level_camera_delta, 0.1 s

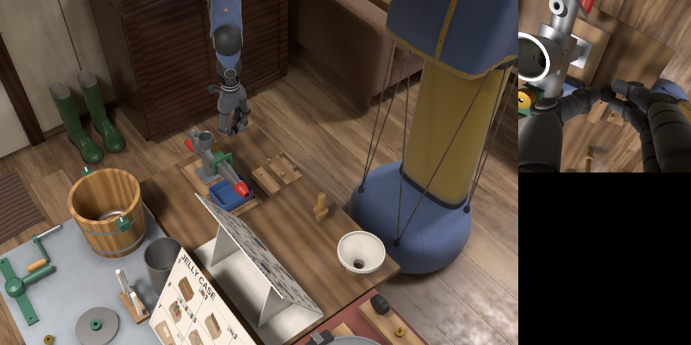R -126 1432 1424, 0 100 -1, 55 1 83, 12, tips 0 -17 175, 15 19 178, -15 17 177. Base. Camera 1621, -2 76 65, 100 3 0

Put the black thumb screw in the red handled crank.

R458475513501486500488t500528486i500476490m500478490 B500500500
